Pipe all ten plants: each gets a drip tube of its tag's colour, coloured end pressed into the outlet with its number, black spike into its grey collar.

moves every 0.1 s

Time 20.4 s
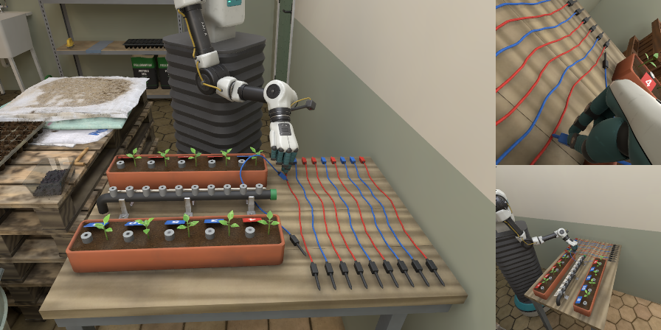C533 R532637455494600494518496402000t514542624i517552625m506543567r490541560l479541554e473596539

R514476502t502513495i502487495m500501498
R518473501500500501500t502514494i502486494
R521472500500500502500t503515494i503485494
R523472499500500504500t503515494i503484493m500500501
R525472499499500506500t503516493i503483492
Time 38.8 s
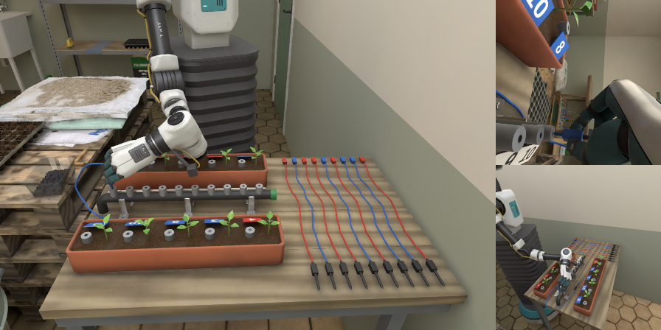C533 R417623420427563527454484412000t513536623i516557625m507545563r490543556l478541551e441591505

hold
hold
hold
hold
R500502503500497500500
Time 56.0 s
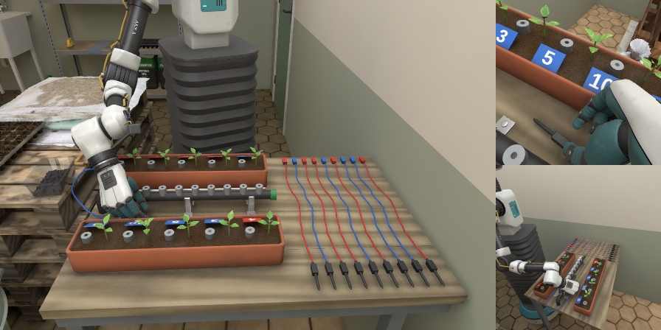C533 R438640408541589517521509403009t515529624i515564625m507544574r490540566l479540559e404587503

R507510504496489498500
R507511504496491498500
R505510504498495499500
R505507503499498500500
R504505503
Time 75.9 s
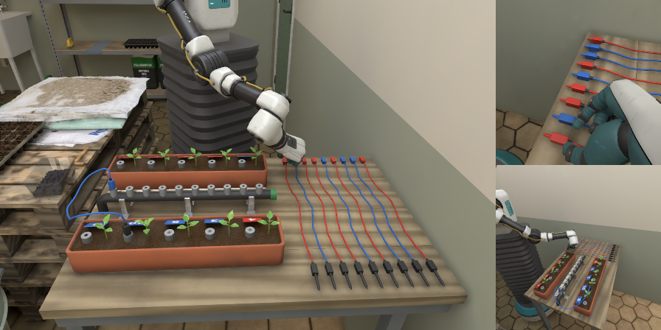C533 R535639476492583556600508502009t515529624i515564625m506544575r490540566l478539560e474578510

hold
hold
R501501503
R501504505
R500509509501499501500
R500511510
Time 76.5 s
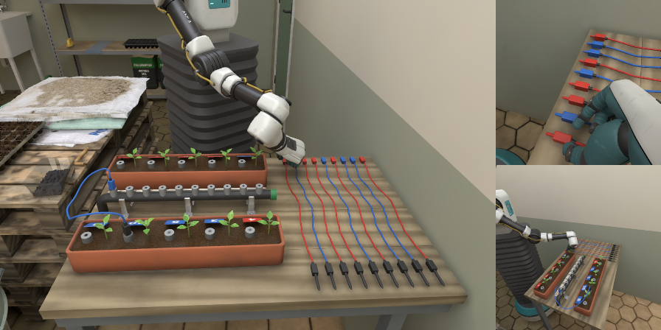C533 R535642478491582556600509503009t515529624i515564625m506544575r490540566l478539560e474578511

R500511510
R499509508500500500500
R499506507
R500504505
hold
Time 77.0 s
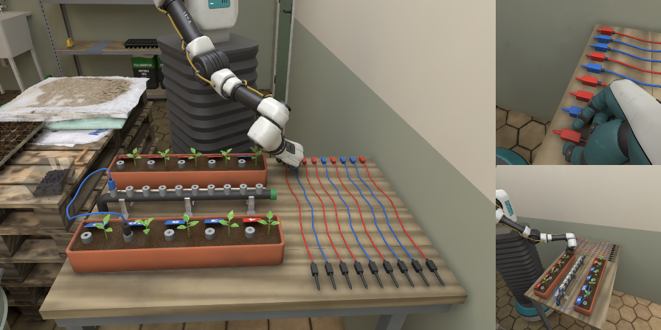C533 R535646480491582556600509503009t515529624i515563625m506544575r490540566l478539560e474579512

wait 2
Rt500504500i501496500
R499500502
Rt500504500i500496500
Rt500504500i500496500
Rt499500500i499500500
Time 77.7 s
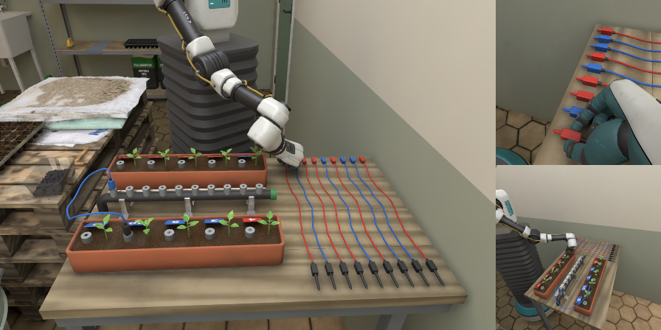C533 R535646481491582556600509503003t515533625i516559626m506544575r490540566l478539560e474579512

Rt501512496i502488496m500500498r500500499l501500499
Rt502524490i504477489m500500497r500500497l501500497
Rt503527488i505474487m500500497
Rt503524490i504476488m500500497r500500497
Rt502515494i501484493m500500497r500500497l501501497
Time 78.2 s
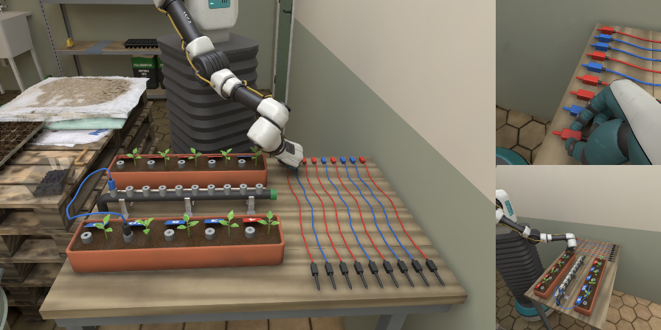C533 R535646481491582556600509503000t515535624i516557625m506544571r490540563l479539557e474579512

Rt503514495i502486494m500500497
R500497501t503517494i503483493m500500497r500500497
R500494501t503513496i502488495m500500497r500501497l500500498
R500488501m500500497l500500498
R499479500500501500500m500500497r500501497l500500498
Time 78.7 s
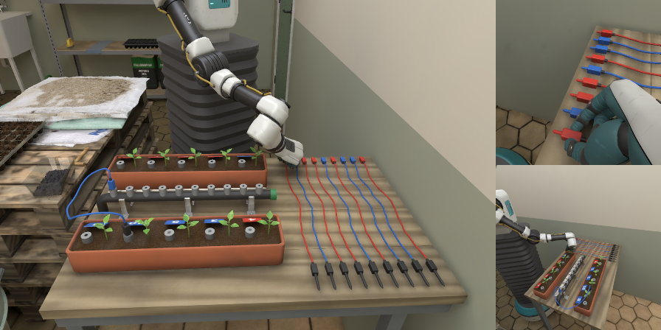C533 R535643480491582556600509503001t515535624i516557625m507544566r490541559l479540553e474580513

R497470498500502501500t502513496m500500497l500501498
R493462495500505503500
R490454491499507504500t502517494i503484494m500501498r500501499
R488450489498510504500t502520492i503481492l500501499
R488448488498512503500t503523491i504478490r500501499
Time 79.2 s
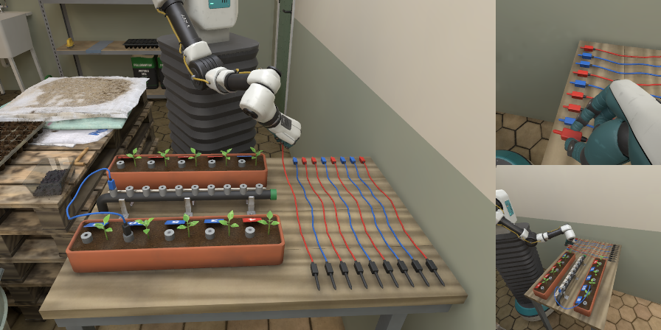C533 R531622476494583555599514490001t515535623i516557625m507545563r490542556l478541551e470584518

R489447489498513502500t504526489i505475488r499501499
R491445491497515500500t504528487i506472486r499501499
R494445492495516498500t505529486i506471485
R496446491494516496500
R499447489494515495500t504529487
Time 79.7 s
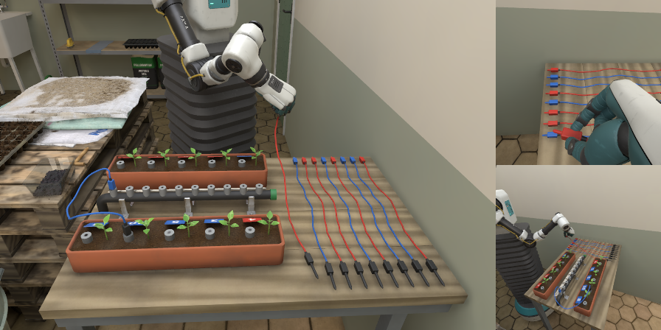C533 R527595470511587548592509463000t515536623i516557625m507545563r490543556l478542550e468586519

R501448486493515495500
R504452481492515498500
R505458476492514502500t503522491i504477489m500500499r500501500
R507466469492513507500t503514495i503485494r500501499l500501500
R508477463493514512500t502511496i502487495
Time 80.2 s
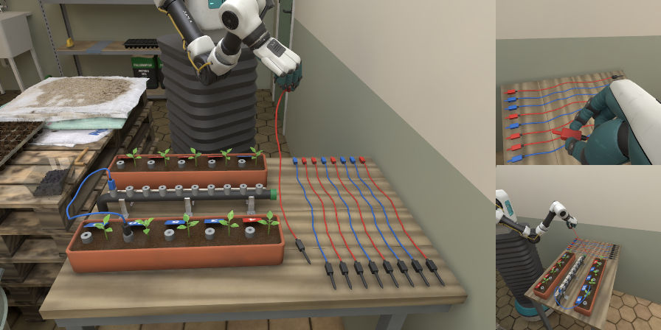C533 R530574456519593531580504440001t515536623i518558625m507545562r490543555l478542550e476579513

R508487458493514516500t503513496i501485494
R506495455492513519500t503517494i502482492l501500500
R503500453491513519500t503521492i503479491r500500501
R499503453490513518500t503524490i504477489
R491506455489512518500t504527488i505474487
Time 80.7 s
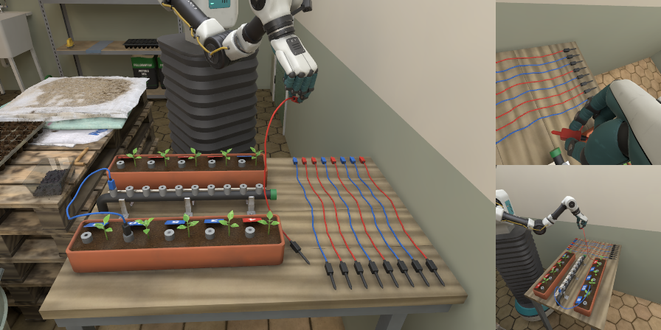C533 R530574432495599516560516421001t515535623i518557625m507545562r490543556l478542550e486562503

R482508459490511518500t505530486i504471484
R471509466492511518500
R462510473494511518500i506472485
R455511481496512518500
R451512489499512518500t504526488i505474487
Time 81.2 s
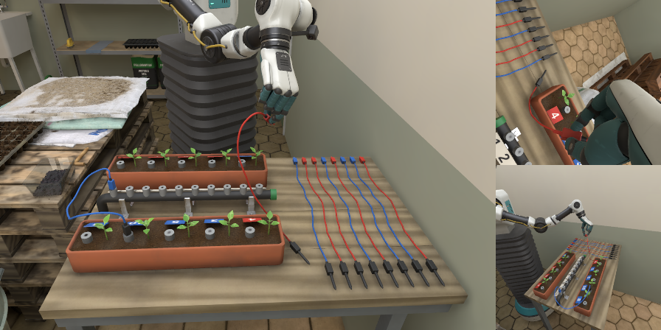C533 R512579416467594510536523410000t515536623i516557625m507545562r490543556l478542550e484557497

R449512495500513518500t504523490i504477489r500500499
R449511498501513518500t503515495i503484494
R449511500501513517500
R448512501501514517500t503513495i501485494
R448514502500514517500t503512496i501487495
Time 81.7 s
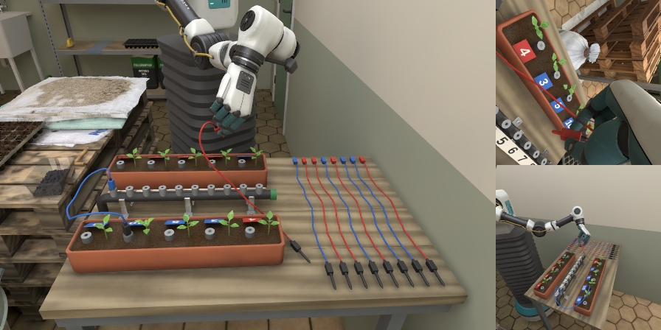C533 R484585415444580523505531405001t515535623i517557625m507545562r490543555l478542550e477561494

R448514504499514516500t503514495i501485494
R449515505499514515500t503513496i502487495
R450516505498514515500i502487495
R450518504497513515500t502513496
R451520504496512514500
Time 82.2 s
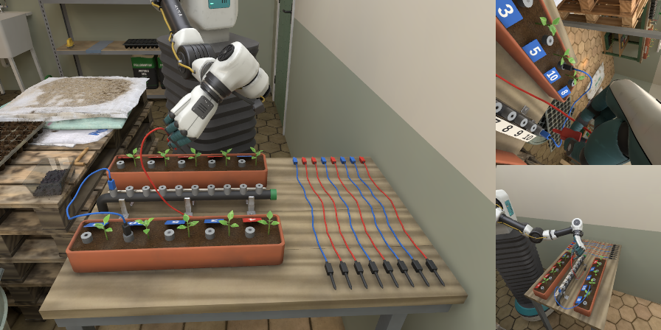C533 R457594417432564535474524406002t516535624i516557625m507545562r490543555l478542550e466568493

R451520504494512514500
R452521505493511514500
R456524506492509512500
R462529507492507510500
R470533507493505508500
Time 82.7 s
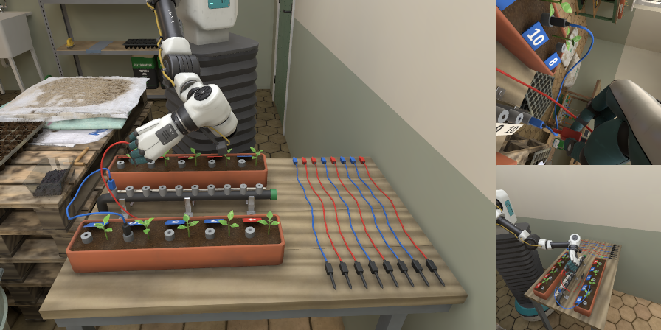C533 R434608419426554540455505411002t516535624i516557625m507545562r490543555l478542550e454576495

R477534507494504506500
R485531506495502504500
R491524504496501502500
R496516503498500501500
R499508502
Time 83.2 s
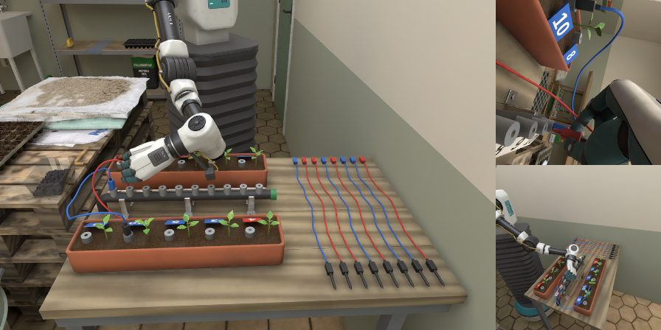C533 R428621420424552539453497412002t516535624i516557625m507545562r490543555l478542550e451579497

R500503501
hold
hold
Rt500513496
R500498502
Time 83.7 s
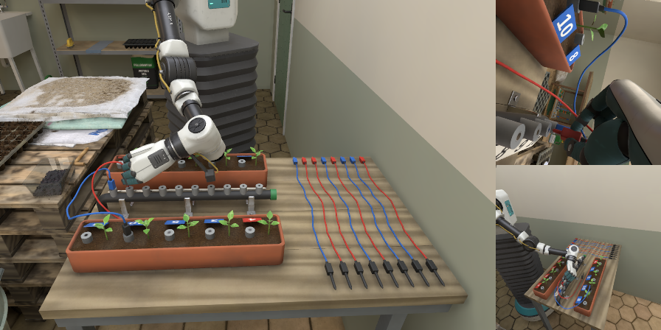C533 R428622420424553539453497412002t516535624i516557625m507545562r490543555l478542550e451578497

R501499502501500500500
R502501502502500500500
R503502502502500500500
R502503502
R501502501
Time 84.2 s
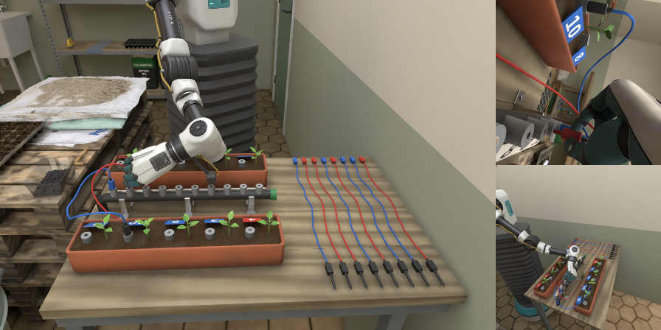C533 R428624420424552540453499412002t515535624i516558625m507545562r490543555l478542550e452577496

R500500501
hold
R500499502
hold
Rt502514495i503485494
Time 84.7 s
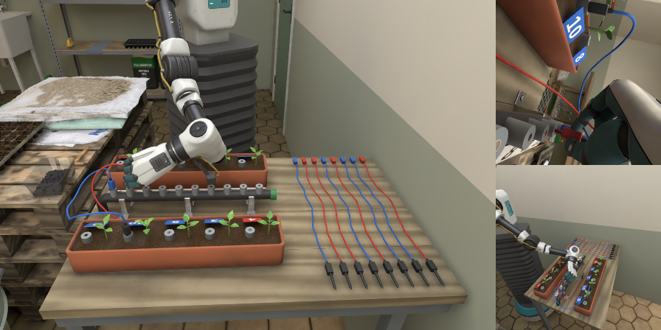C533 R428624420424552540453499412002t515535624i516558625m507545562r490543555l478542550e452577496

R500500502500498500500t503519493i504480492
R498503503500495500500t503522491i504477489
R498506505500493500500t503525490i503474487
R499507506501492500500t505527488i499471484
R500507507501492500500t508528487i503470483
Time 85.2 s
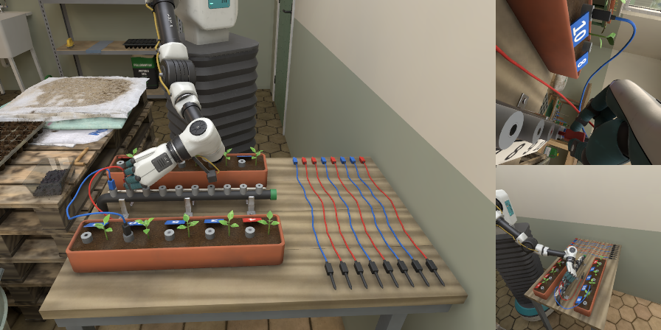C533 R428625420420552532462499407000t511536623i516557625m507545562r490543555l478542550e450581500

R499506506501492500500t510528487i506471484
R499506506501494500500
hold
hold
R498504504
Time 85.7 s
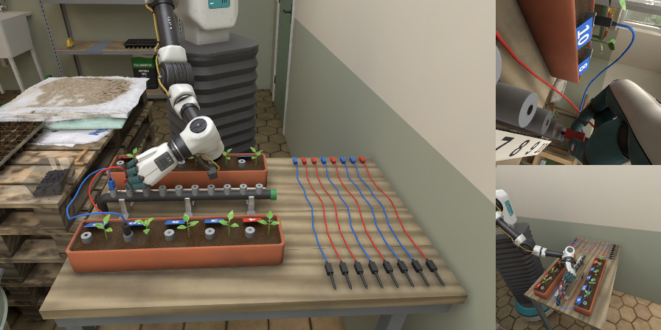C533 R428626421418551526469499405000t511536623i516558625m507545562r490543555l478542550e448585504

Rt511528487i506471485
R498501504
R500497503500500500500
R500496502
R500496502
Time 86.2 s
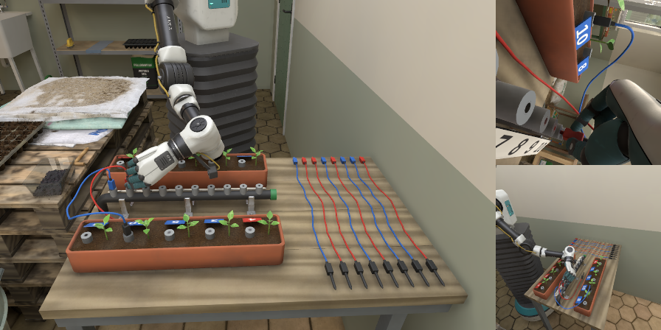C533 R429626421418552526469499405000t514536623i516557625m507545562r490543555l478542550e447585504

hold
Rt508522491i504477490
Rt507514495i503485494
R500497501t506512496i501487495
Ri501486495
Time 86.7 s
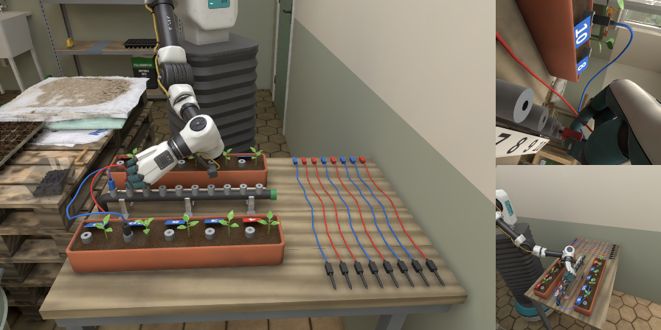C533 R428625421418551526469499405002t516535624i516558625m507545562r490543555l478542550e447585504

Rt505512496
Rt505514495i503486494
R501498501t505518494i503483493
Rt505521492i504480491
Rt504514496i501487495
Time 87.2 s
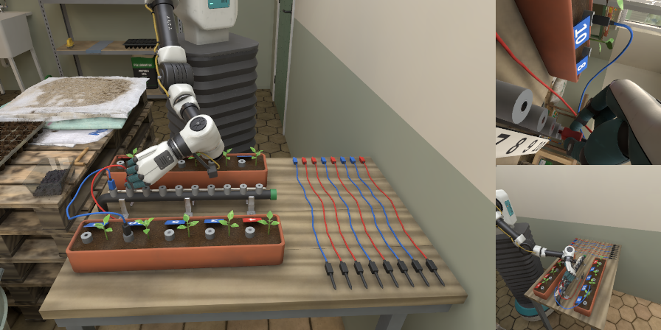C533 R428625421418551526469499405001t516535624i519557625m507545562r490543555l478542550e447585504

Rt504512496i501487495
Rt504515495i500483493
Rt505513496i502487495
Rt504515495i502486495
R501497502500500499500t502507498i501493498
R501497502499500497500t499500500i500499500
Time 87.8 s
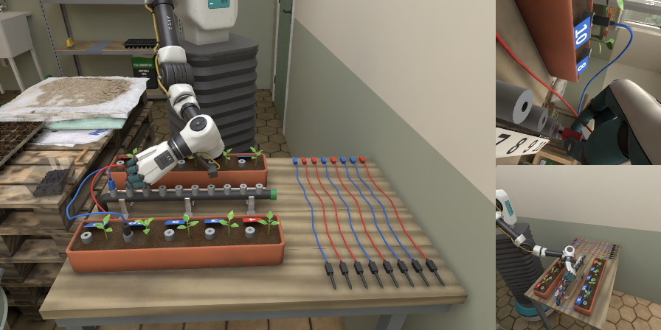C533 R429625421419552526469499405002t516535624i516558625m507545562r490543555l478542550e447585504

R499496502498499492500t500497500i500502500
R498495502496498484500
R496494503494497477500
R494494504492497473500
R492493504492496470500
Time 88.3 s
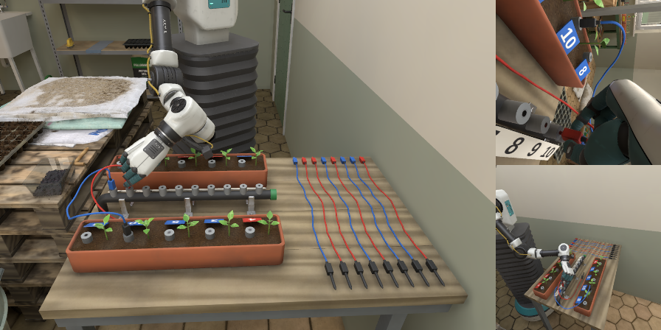C533 R428625421437576519472501404006t516532624i516560625m507545562r490543555l478542550e436590510

R492490503492496468500
R493487502492496468500
R494487502492496470500m500500502r500499502l500499501
R495488503493496473500
R496490503494497476500
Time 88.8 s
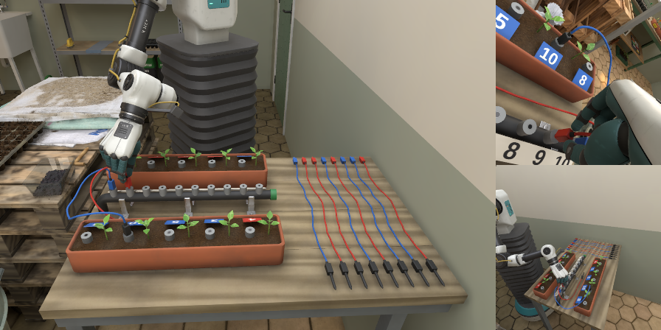C533 R426621421484599503480500402006t516532624i516560625m507545563r490542557l478542551e402586516

R498493502496498483500i500501500m500499505r500499504l501499503
R500496501499499491500t499499500i499502500m500500504
Rm500499507l501498506
Rm499501504r500500502
Rm499501503r500500502l500500503
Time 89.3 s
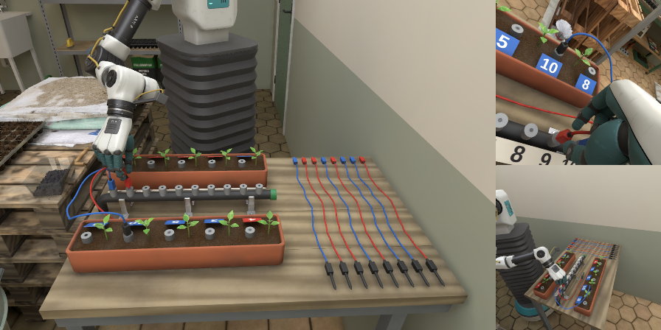C533 R426619422500600500482500402007t515531624i515562625m507544570r490541561l479539557e390579516

Rm500500502r500500502l500500502
Rm500500502r500500502l500500502
R499499500r500500502
Rm500500502r500500502
hold
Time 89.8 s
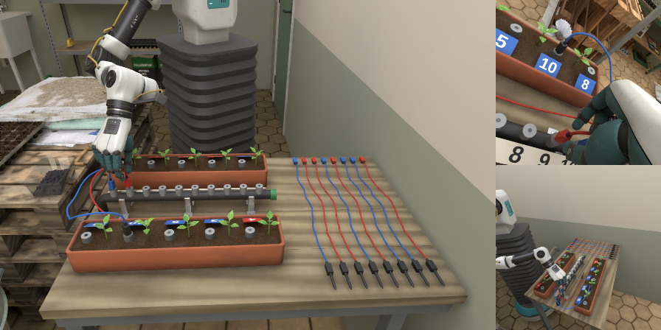C533 R425619422500600500482500402007t515531624i515562625m506545573r490541564l478539559e390579516

Rm500499501r500499501
Rr500499501
R501499500500501500500t500503500i501496500r500499501
R502498501500505500500
R503498501500510500500i501495500
R503498501499511500500t500503500i500496500
